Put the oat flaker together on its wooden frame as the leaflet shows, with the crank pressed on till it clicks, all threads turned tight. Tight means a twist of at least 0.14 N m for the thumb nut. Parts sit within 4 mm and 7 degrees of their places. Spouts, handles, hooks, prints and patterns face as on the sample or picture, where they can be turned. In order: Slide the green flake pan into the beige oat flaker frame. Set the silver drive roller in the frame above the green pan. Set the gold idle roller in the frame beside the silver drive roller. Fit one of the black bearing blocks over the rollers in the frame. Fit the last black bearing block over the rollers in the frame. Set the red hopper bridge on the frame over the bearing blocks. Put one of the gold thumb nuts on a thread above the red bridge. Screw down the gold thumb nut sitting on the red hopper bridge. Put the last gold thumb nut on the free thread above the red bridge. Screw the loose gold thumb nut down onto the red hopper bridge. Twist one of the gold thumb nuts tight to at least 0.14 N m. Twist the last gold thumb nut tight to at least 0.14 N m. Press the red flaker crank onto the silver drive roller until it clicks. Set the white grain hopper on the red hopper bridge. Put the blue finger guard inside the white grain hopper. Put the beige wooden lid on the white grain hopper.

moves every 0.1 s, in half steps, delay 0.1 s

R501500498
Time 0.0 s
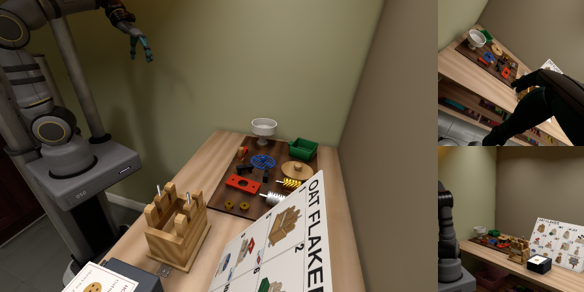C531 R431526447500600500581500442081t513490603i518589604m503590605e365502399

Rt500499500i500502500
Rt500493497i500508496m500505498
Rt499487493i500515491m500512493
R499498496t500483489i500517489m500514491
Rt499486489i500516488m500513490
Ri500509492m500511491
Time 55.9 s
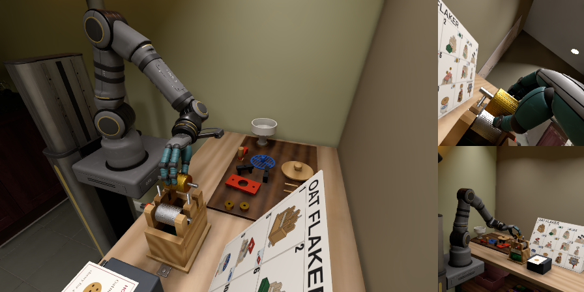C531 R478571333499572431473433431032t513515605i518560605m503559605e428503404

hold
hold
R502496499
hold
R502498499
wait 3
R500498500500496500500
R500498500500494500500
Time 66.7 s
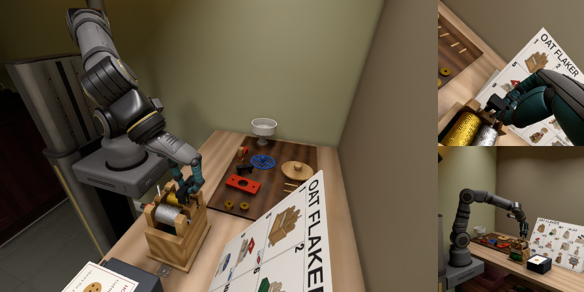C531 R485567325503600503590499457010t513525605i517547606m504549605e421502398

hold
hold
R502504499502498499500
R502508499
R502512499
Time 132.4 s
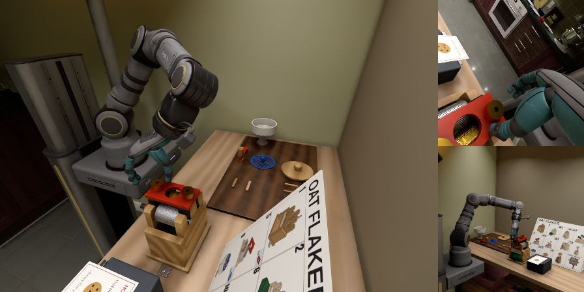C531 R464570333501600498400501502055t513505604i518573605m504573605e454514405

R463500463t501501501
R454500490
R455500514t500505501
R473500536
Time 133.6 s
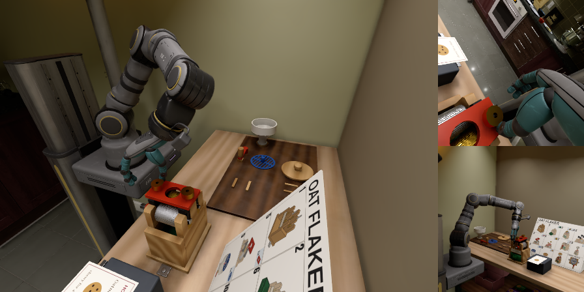C531 R463571333500600498400500502048t506512603i518573605m504573605e454515405

R519500495t503498500
R509498498t502501500
hold
hold
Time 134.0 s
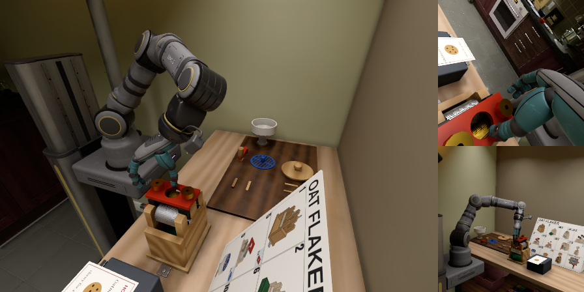C531 R468571331500600498400500502057t512504604i518573605m504573605e457517403

hold
R500500497500478500500t500505500i500494500m500495500
R500500497500456500500
R502498499500432500500t500505500i500494500m500495500
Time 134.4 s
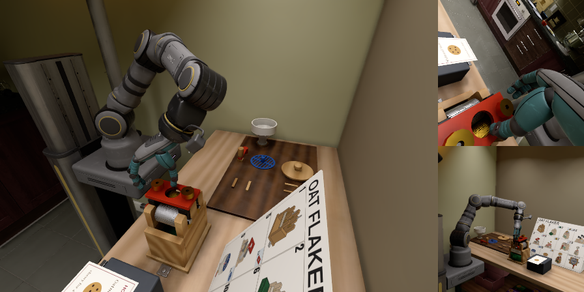C531 R468571331500600498400500495051t513507604i518570605m504571605e457517403

R502498499500418500500t500505500i500495500m500495500
R503498498500408500500t500504500i500495500m500495500
R502498499500404500500t500504500i500495500m500495500
R502498499500416500500t500504500i500495500m500495500
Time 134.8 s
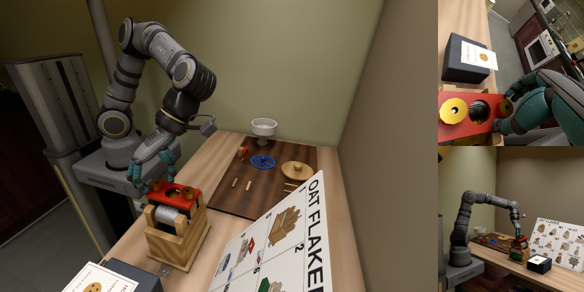C531 R468570330501600499415501448039t513512604i518564605m504565605e446509409

R500502500500428500500t500504500i500496500m500495500
R502506499501440502500t500504500i500496500m500495500e370478426
R502506499500438500500t500504500i500496500m500495500e362494410
R502500496500428500500t500504500i500496500m500495500
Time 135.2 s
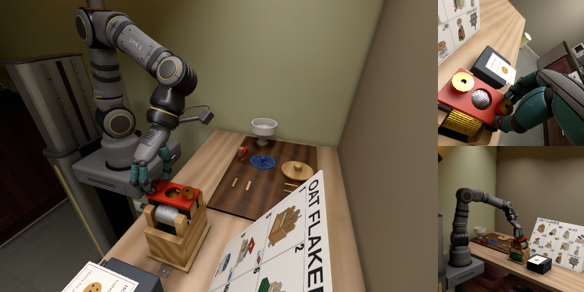C531 R468571331501600500446501416029t513517605i518558605m504559605e424502403

R502494496498422497500t500505500i500496500m500495500
R502494499499424498500t500505500i500496500m500495500e386530447
R502496499499442498500t500505500i500495500m500495500
R502498499500472500500t500505499i499497499m500498499
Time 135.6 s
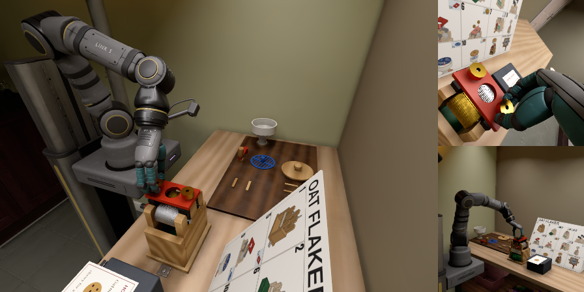C531 R469571331502600500488501401021t513521605i518555606m504554606e401505390

R502500499500508500500t501519494i499489496m500495497
R502500499500548500500t502531487i499481492m500491495
R502500499500574500500t503534484i499478490m500489495e601472543
R500500497501584502500t504534484i499477490m500488495
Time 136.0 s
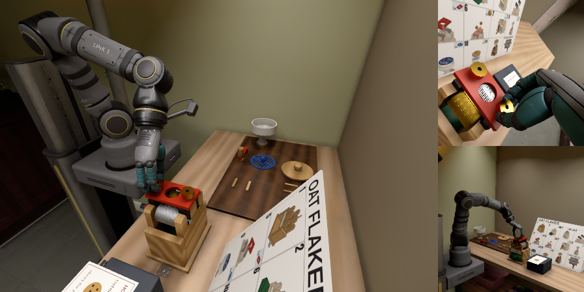C531 R468571331502600500480501402017t512523604i518553605m503552605e400505390

R499498498500582500500t507534484
R499496498498580501500m501487494e658504593
R497496500498586501500
R497500500500586500500
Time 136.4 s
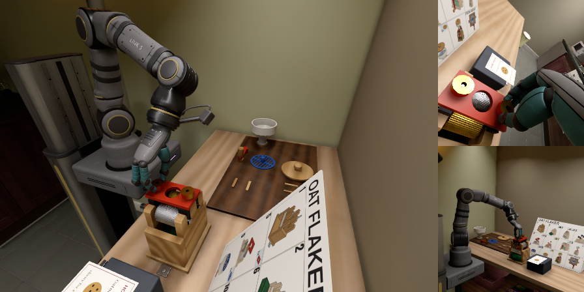C531 R469570330502600499436500423016t508523604i516552605m503553605e424502403

R498500501500564500500t511534483
hold
hold
Rt515534484
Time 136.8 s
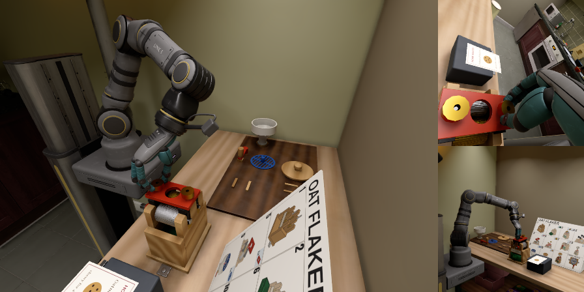C531 R469571330501600498414500449016t505524604i516552605m503553605e443508408

hold
Rt512527490i501484494m501490496
Rt504510498i501494498m500496499
R498500501t499500500i499500500m500501500
Rt499499500i499501500
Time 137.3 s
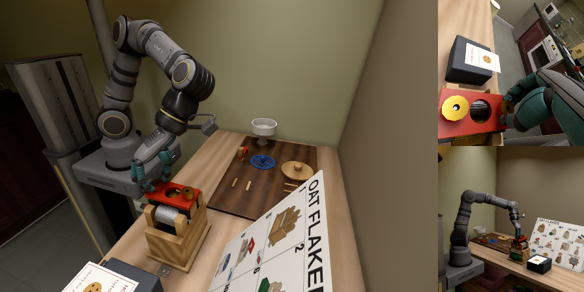C531 R468571330501600498414500449018t506523604i517552605m503554606e443508408

Rt500499500i499502500m500502500
Rt500498500i499502500m500502500
Rt502495500i499506500m500505500
R500498500t504491500i500513500m500510500
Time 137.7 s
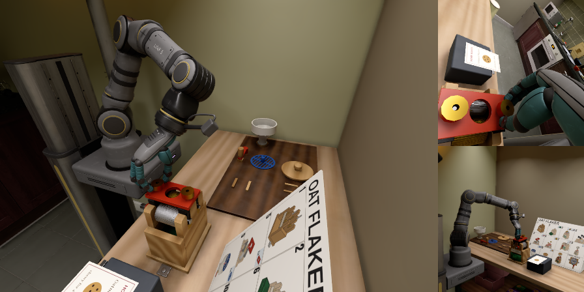C531 R468571330501600498414500449023t505520604i516556605m503556606e443508408

R500498500t505487500i501518499m500514499
Rt505488501i502513500m500513500
Rt504492500m500508500
Rt502497500
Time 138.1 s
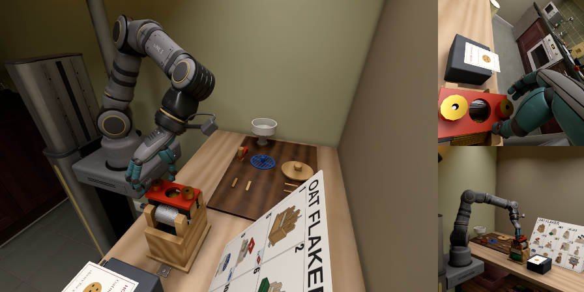C531 R468570330501600498414500450053t511507605i517573605m503571605e443508408

R502496499t501505500i500496500m500496500
R502480499500498500500i500495500m500495500
R503462498500492500500i500495500
R508460497500474500500t501505500
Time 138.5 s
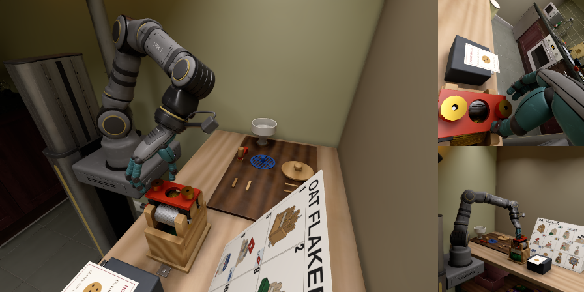C531 R468570330501600498414500449048t512509605i518570605m503570606e443508408

R514468495501458502500t501513498i500492499m500496499
R523480490501442502500t500502500i500498500m500498500
R529486488501434502500t500496500i500501500m500501500
R533490487500430500500m500502500
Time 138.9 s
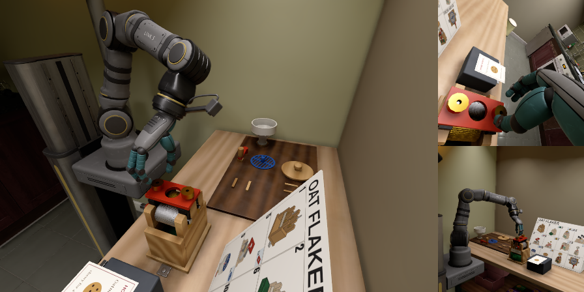C531 R471563329501600499430500428036t513516604i518565605m503566605e435505407

R533494487500430500500m500501500
R535498486500430500500t500499500
R535500486500430500500
R536504487500430500500
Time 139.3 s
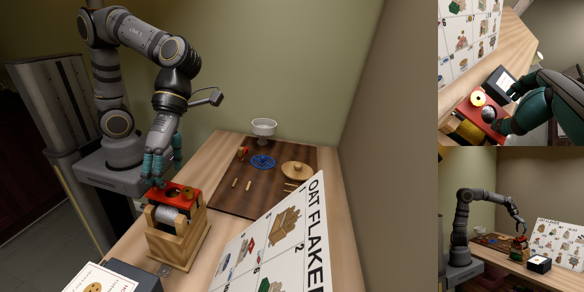C531 R477562327501600500467500406043t513511604i518567605m503568605e425502403

R536508487500432500500
R531512488500438500500
R527516489500448500500
R519526493500464500500
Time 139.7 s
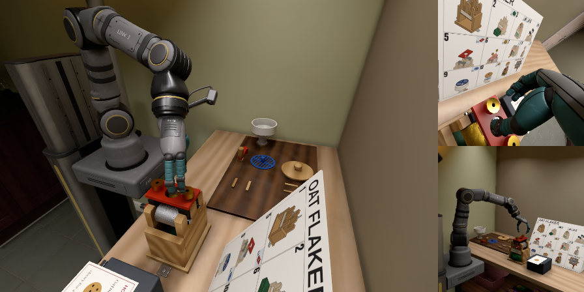C531 R482563326500600500503500400043t513511604i518567605m503568605e419502400

R514534495500480500500
R508534497
R503528498
hold
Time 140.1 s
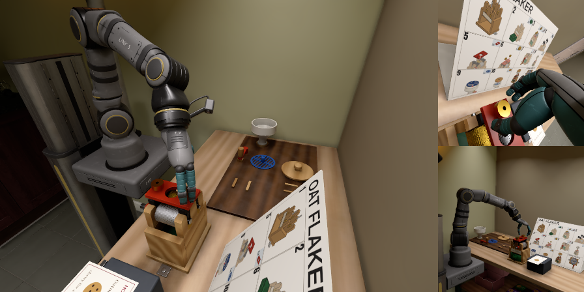C531 R485569325500600500519500402043t513511604i518567605m503568605e421502401

hold
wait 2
Rt500505500i500495500m500495500
hold
R502500499t500505500i500495500m500495500
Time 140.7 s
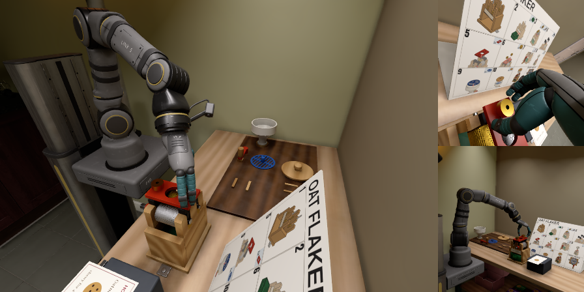C531 R485571325500600500519500402041t513512604i518566605m503566605e423502402

R502502499t500504500i500495500m500495500
Rt500504500i500495500m500495500
Rt500504500i500496500m500495500
Rt500504500i500495500m500495500
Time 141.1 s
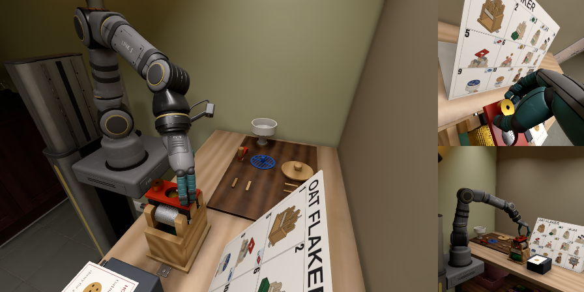C531 R485571325500600500519500402029t513518604i518559605m503559605e423502402

Rt500504500i500495500m500495500
Rt500504500i500495500m500495500
R500500500500502500500t499504500i501500500m500499500
R500500500498516501500t500507499i500496499m500497499
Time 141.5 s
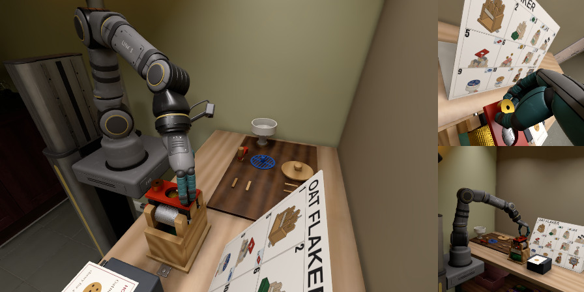C531 R485571324500600500519500402020t513522605i518554606m503555606e423502402

R502500499500530500500t502520493i499487495m500493496e546508527
R500500497500544500500t503531486i499479491m501488494
R500500497500552500500t504533484i499478490m501487494
R500498497500550500500m501486494
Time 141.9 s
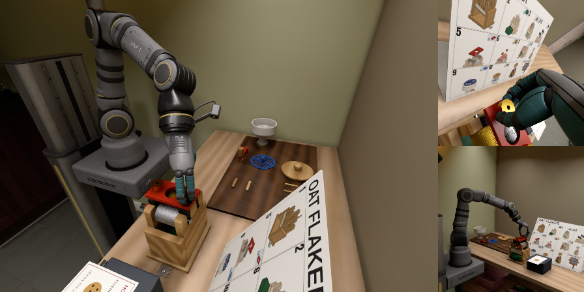C531 R485571325500600500508500400017t512524604i518553605m503555605e430503406

R500498497501540502500t507533484m500485494
R494498499501526502500t510533484
hold
hold
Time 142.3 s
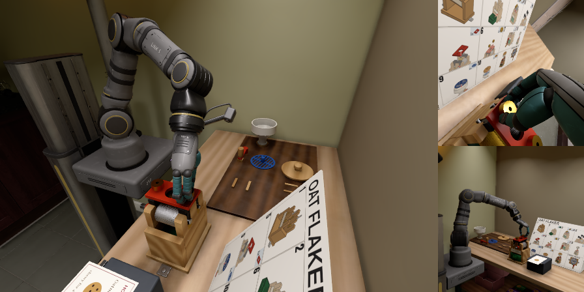C531 R486571324500600500480500402017t508524604i515552604m503555605e440506409

R493498501500502500500
Rt512533483
R493498501500504500500
R492498499500518500500
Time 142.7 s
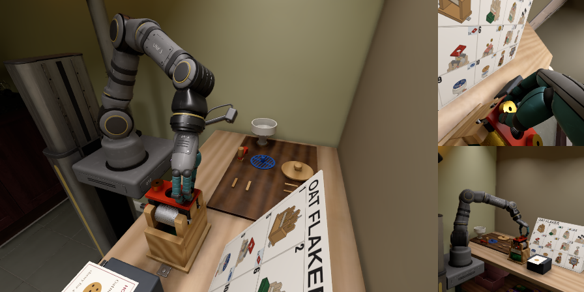C531 R486571324500600500478500402017t508524604i515552604m503555605e440507410

R493498498500530500500
R494498499500528500500
hold
hold
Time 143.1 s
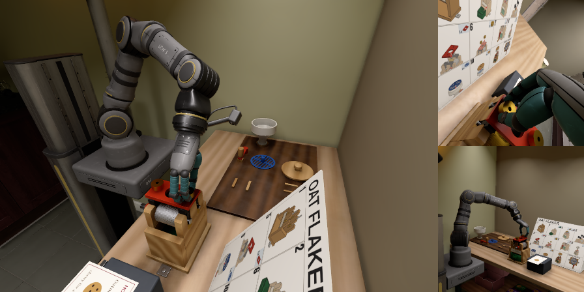C531 R486571324500600500468500405017t509524604i515552604m503554605e444509410

Rt512534484i502480492
hold
Rt510527490i502483494m501489496
R494500502t503510498i502494498m500497499
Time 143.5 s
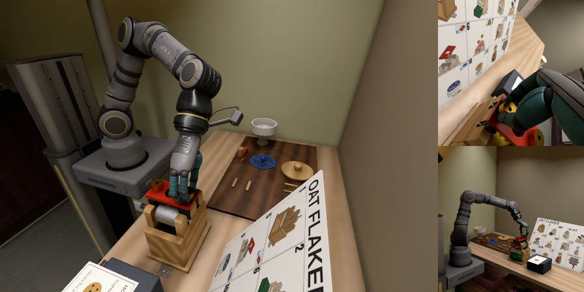C531 R486571324500600500465500406017t510524604i513552605m503554605e445509410

Rt499500500i500500499m500501500
Rt499499500i499501500m500502500
Rt500499500i499502500m500502500
Rt500498500i499502500m500502500
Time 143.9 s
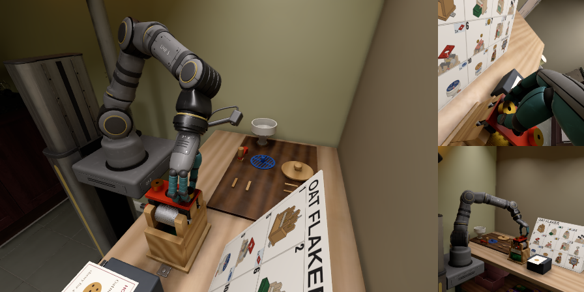C531 R486571324500600500464500407021t509522604i515554605m503556606e445509410

R496498501t501494500i499505500m500505500
Rt502489500i501513500m500510500
Rt503490500i502514500m501510500
Ri503508500
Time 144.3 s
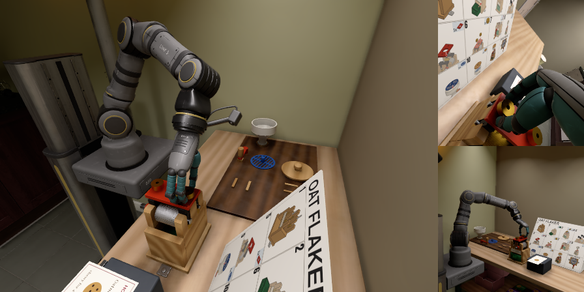C531 R485571324500600500464500407033t510516604i515561605m503562606e444509410

Rt502498500i502502500
hold
R500496500t501501500i500499500m500499499
R497476500t500501500i500499500
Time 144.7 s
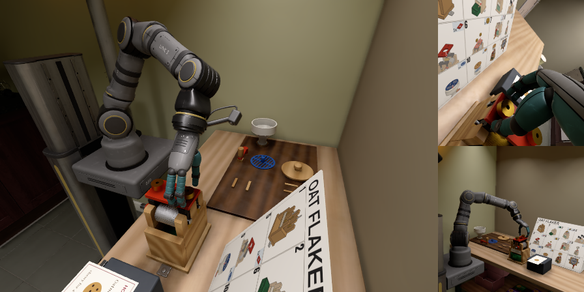C531 R485571324500600500464500407046t513510604i517569605m504568606e444509410

R490456503500502500500
R463450511500510500500
R436462525500518500500
R421488528501520502500
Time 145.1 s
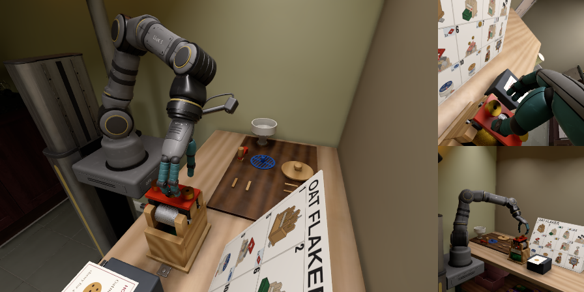C531 R482564326500600499461500408044t513511604i517568605m504567605e441507411

R422512527501518502500
R446534519501512502500
R469542512
R488538504
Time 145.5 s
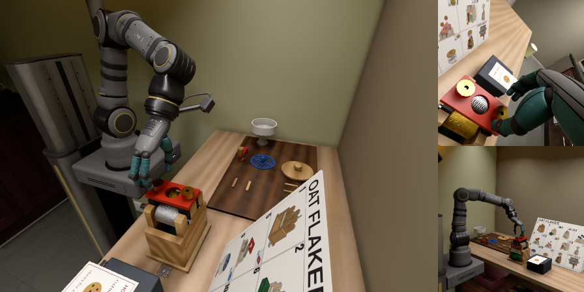C531 R470565330500600500453500412044t513511604i517568605m504567605e429503412

R496528501
hold
R502506499
hold
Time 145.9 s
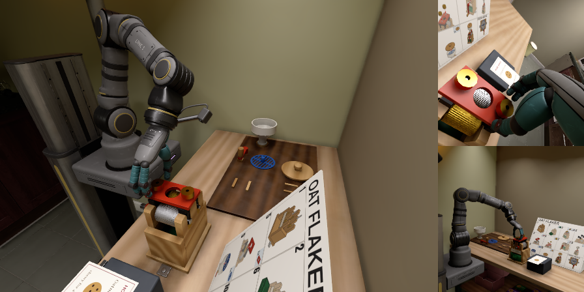C531 R468571330500600500452500412044t513511604i517568605m504567605e430504413

hold
hold
R499498498t500503500i500497500m500498500
R499498498500502500500t500505500i500495500m500496500
Rt500505500
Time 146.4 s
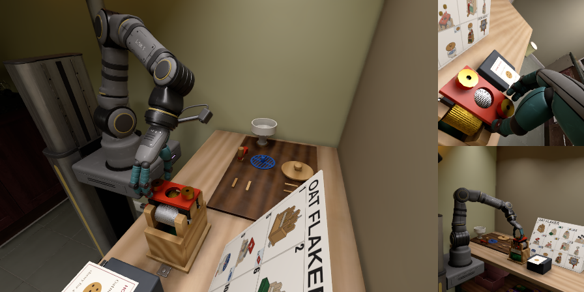C531 R469571330500600500452500412043t513511604i517567605m504567605e430504413

Rt500504500i500495500m500496500
Rt500504500i500496500m500496500
Rt500504500i500496500m500496500
Rt500504500i500496500m500496500
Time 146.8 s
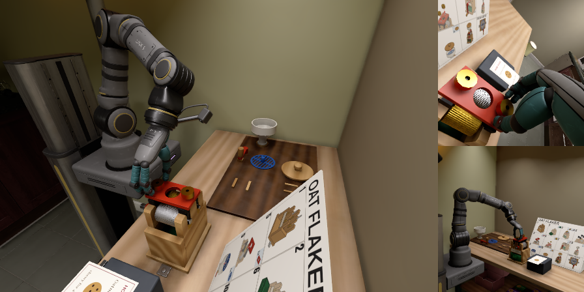C531 R468571330500600500451500413032t513517604i517561605m504562605e430504413

Rt500504500i500496500m500496500
Rt500504500i500496500m500496500
R502500499500502500500t500504500i500496500m500496500
R500500497500516500500t500499500i500496500m500496500
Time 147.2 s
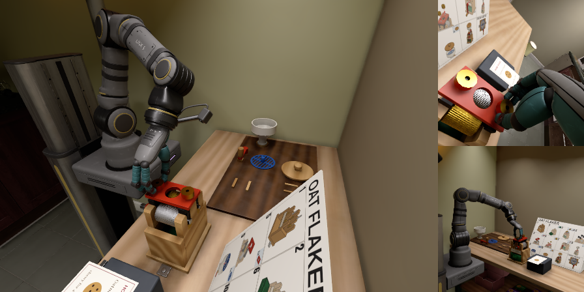C531 R468571330500600500451500413023t513521605i517556605m504557605e430504413

R500500497500534500500t500499500i500501500m500496500
R500500497500550500500t501514496i500493498m500498499
R500500500500558500500t503528490i500485494m500495497
R499502498502556499500t504529489i500484494m500494497
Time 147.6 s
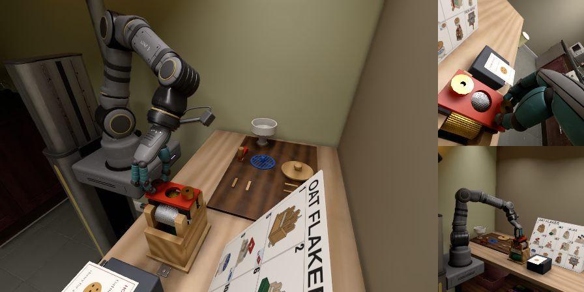C531 R468571330500600500437500422020t512521605i517554605m504554605e435505412

R499500498502548499500t506530488i499483493m500492497
R498500497502532499500t508532486i498481492m500491496
R499500498501516502500t510533484i498480491m500490496
hold
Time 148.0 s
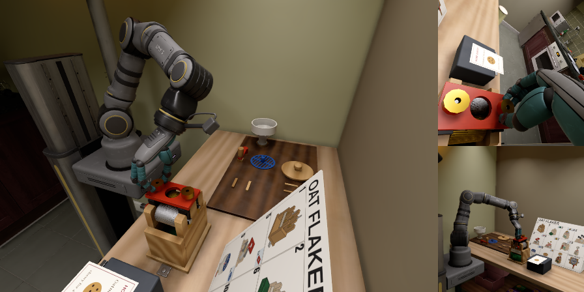C531 R469571330501600500417500444017t507524604i518553604m503554604e446509411

R497500500t513533484m501490496
hold
R497500500500504500500
R497500500500516500500
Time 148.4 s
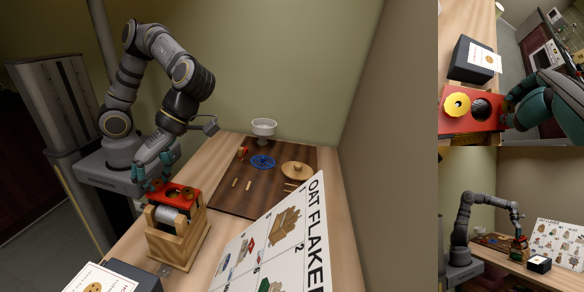C531 R469571330500600500416500445017t506524604i516553604m503554604e447510411

R497500500500530500500t515534484
R496500501500538500500
R497500500500536500500
R497500500500526500500
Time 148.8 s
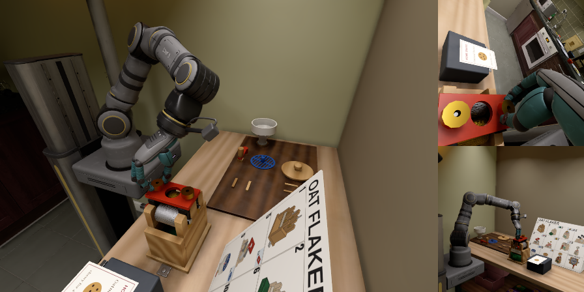C531 R469571330500600500409500460017t506524604i516553604m504554604e451512410

Rt517534483i501481492
hold
hold
hold
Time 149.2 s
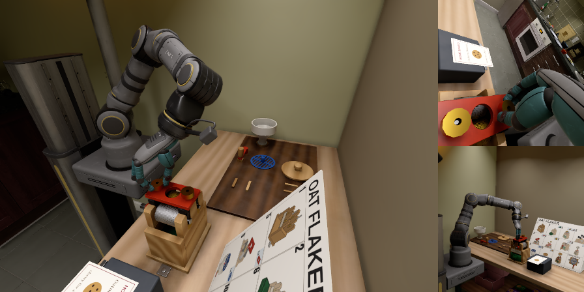C531 R469571330500600500406500467015t514525604i517551604m504554604e453514408

R497500502t505525490i500486495m500492497
Rt501509498i500495499m500497499
R497502502t499499500i500501500m500501500
Rt499499500
R498500501t500499500i499502500m500502500
Rt500499499i499503500m500503500
